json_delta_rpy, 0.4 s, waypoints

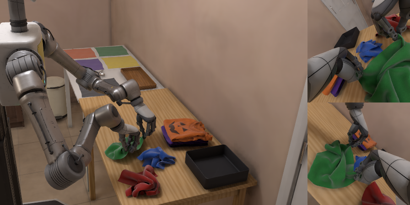R 468 -176 859, 0 0 -100, 94 34 0, 0, tips 17 41 135, 25 53 135, 6 53 136, -11 51 132. L 572 -47 844, 0 0 -100, -65 76 0, 0, tips 18 -46 132, 25 -59 135, 7 -57 134, -11 -55 131. Base. Camera 230 -1492 1747, 23 87 -44, 97 -24 4

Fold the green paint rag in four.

{"right": {"position": {"x": 3.1, "y": 9.6, "z": 15.8}, "rotation": {"roll": 0.5, "pitch": -0.3, "yaw": -0.5}, "thumb": {"thumb_x": 2.9, "thumb_y": 23.1, "thumb_z": -8.8}, "index": {"index_x": -3.7, "index_y": -12.5, "index_z": -4.7}, "middle": {"middle_x": -0.4, "middle_y": -6.1, "middle_z": -3.6}, "ring": {"ring_x": 0.0, "ring_y": -0.1, "ring_z": 0.0}}, "left": {"position": {"x": -4.9, "y": 16.0, "z": 16.0}, "rotation": {"roll": 0.0, "pitch": 0.0, "yaw": 3.6}, "thumb": {"thumb_x": 0.5, "thumb_y": -12.1, "thumb_z": -5.1}, "index": {"index_x": -1.5, "index_y": 9.1, "index_z": -3.4}, "middle": {"middle_x": -0.4, "middle_y": 3.5, "middle_z": -1.4}, "ring": {"ring_x": 0.0, "ring_y": 0.1, "ring_z": 0.0}}, "base": {"forward": -0.2, "left": 0.0, "turn_left": 0.0}}
